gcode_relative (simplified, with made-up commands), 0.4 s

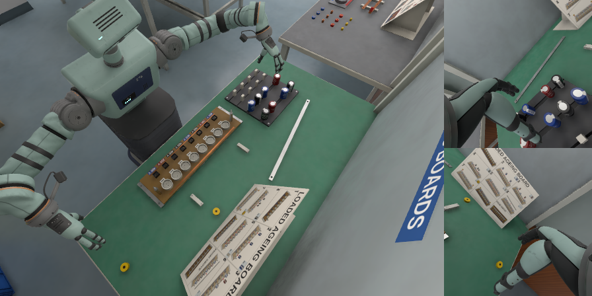R 501 -421 231, 0 0 -100, 100 0 0, 81, tips 13 -10 103, 18 89 104, 3 90 105. L 506 444 196, 0 0 -100, -100 -2 0, 81, tips 13 9 104, 20 -86 105, 5 -88 105. Base. Camera 835 -226 832, -32 34 -89, 77 64 -3

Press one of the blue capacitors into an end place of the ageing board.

T2 G91 G1 X5.7 Y2.3 Z-56.9 A0.0 B0.2 C17.1 S48.2
T2 M100 (thumb) 0.2 -14.7 0.3
T2 M100 (index) -0.1 8.2 0.2
T2 M100 (middle) 0.0 16.2 0.0
